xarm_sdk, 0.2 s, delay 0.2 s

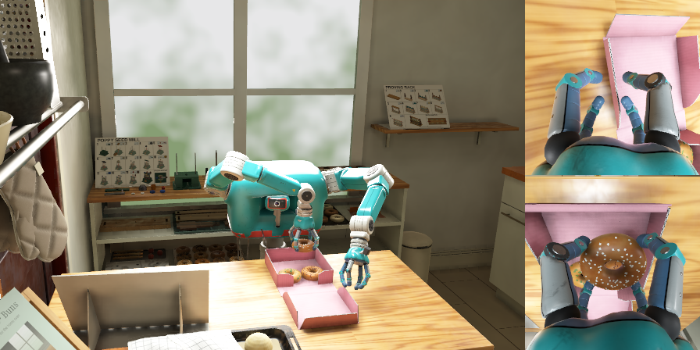R 383 45 101, 0 0 -100, 68 73 0, 82, tips 0 -47 123, 49 0 123, 0 48 123, -49 0 123. L 692 144 80, 52 -28 -81, 51 -66 56, 41, tips 0 28 123, 27 0 123, 0 -27 123, -28 0 123. Base. Camera 2160 -434 891, -95 17 -27, 17 99 2
right.set_servo_cartesian([382.7, 45.4, 100.8, 179.9, 0.0, 137.0])
right.set_gripper_position(551)
right.move_thumb(0.0, -46.9, 123.4)
right.move_index(49.3, 0.0, 123.3)
right.move_middle(0.0, 48.3, 123.2)
right.move_ring(-49.3, 0.0, 123.3)
left.set_servo_cartesian([692.4, 143.9, 80.1, 145.4, -11.4, 45.6])
left.set_gripper_position(279)
left.move_thumb(0.0, 27.6, 123.1)
left.move_index(27.4, 0.0, 123.0)
left.move_middle(0.0, -27.2, 122.8)
left.move_ring(-27.8, 0.0, 123.0)
base.move(0.0, 0.0, 0.0)

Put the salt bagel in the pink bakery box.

right.set_servo_cartesian([381.8, 63.8, 28.0, 179.6, -0.1, 137.0])
right.set_gripper_position(452)
right.move_thumb(0.0, -39.9, 122.7)
right.move_index(30.5, 0.0, 121.3)
right.move_middle(0.0, 28.8, 120.9)
right.move_ring(-31.3, 0.0, 121.3)
left.set_servo_cartesian([692.5, 143.4, 79.5, 145.4, -11.4, 45.6])
left.move_index(27.9, 0.0, 122.6)
left.move_middle(0.0, -27.5, 122.9)
left.move_ring(-27.6, 0.0, 123.6)
